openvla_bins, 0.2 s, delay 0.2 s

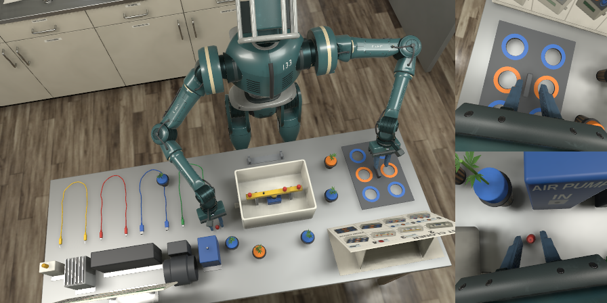R -47 315 1628, 19 71 67, -94 33 -7, 34. L 643 54 1611, 13 74 66, -98 18 -1, 32. Base. Camera 1617, -8 -44 -90

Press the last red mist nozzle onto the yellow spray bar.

128 128 128 128 128 128 79 128 128 128 128 128 128 75 128 128 128
